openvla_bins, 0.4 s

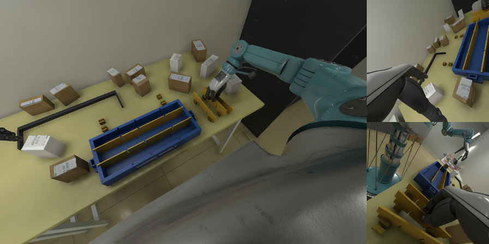R 146 -113 708, 0 53 85, -86 44 -27, 1, tips 15 37 125, 21 53 126, 4 54 125. L -482 97 398, 0 53 85, 2 85 -53, 96, tips 15 12 123, 21 -106 124, 4 -106 125. Base. Head -31 58. Camera 605, 0 -53 -85

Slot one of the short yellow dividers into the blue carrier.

128 120 117 128 128 128 0 129 133 126 128 125 127 128 126 127 128 128 128 128 128 128 255 128 128 128 128 128 128 128 128 128 128 128 128 128 128
